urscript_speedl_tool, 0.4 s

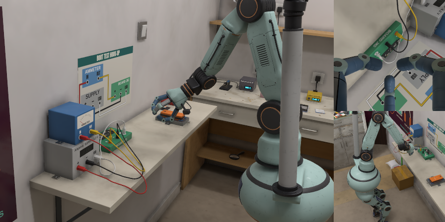R -14 495 1382, -76 64 -11, -64 -77 -5, 26, tips 0 -21 133, 18 11 133, -18 11 133. Base. Camera 644, 2 33 95, 100 -7 0

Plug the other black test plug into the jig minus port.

speedl(in_tool([-0.005, 0.024, -0.038, -0.01, 0.00, -0.01]), a=5)
rq_move(208)
set_thumb([0.000, 0.000, 0.000])
set_index([0.000, 0.000, 0.000])
set_middle([0.000, 0.000, 0.000])
set_base([0.000, 0.000, 0.000])
